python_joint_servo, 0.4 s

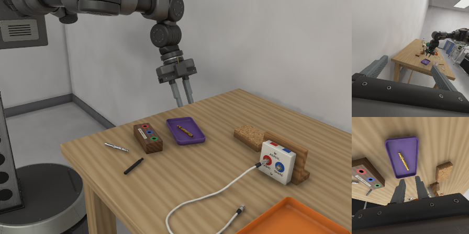R joints 114 71 -126 100 -83 -22 -149, 459 -640 106, 11 -45 -88, 99 -1 12, 26. L joints 51 38 -41 144 -40 -28 -92, 447 23 317, 42 -91 -7, -91 -42 -3, 110. Torso joints 691. Camera -9 -1475 529, 42 79 -45, 89 -45 3
right.servo_j([1.994, 1.231, -2.191, 1.750, -1.449, -0.377, -2.599])
right.gripper.move(0.026)
left.servo_j([0.895, 0.659, -0.712, 2.505, -0.706, -0.486, -1.601])
left.gripper.move(0.110)
torso.move(0.691)

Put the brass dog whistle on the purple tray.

right.servo_j([2.056, 1.241, -2.195, 1.756, -1.481, -0.344, -2.568])
left.servo_j([0.902, 0.659, -0.713, 2.507, -0.709, -0.488, -1.593])
torso.move(0.690)
